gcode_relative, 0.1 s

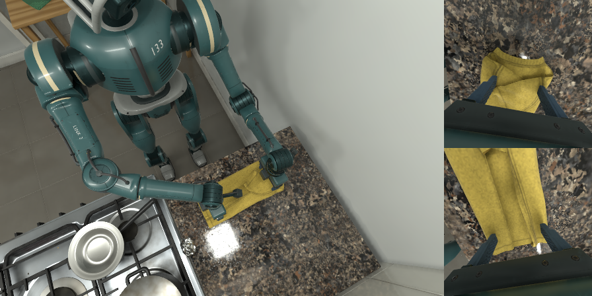R 515 35 180, 1 0 -100, 100 1 1, 90. L 510 271 176, 2 -1 -100, 100 1 2, 85. Base. Camera 633 -5 1124, -30 17 -94, 44 90 2

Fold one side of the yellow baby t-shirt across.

G4 P0
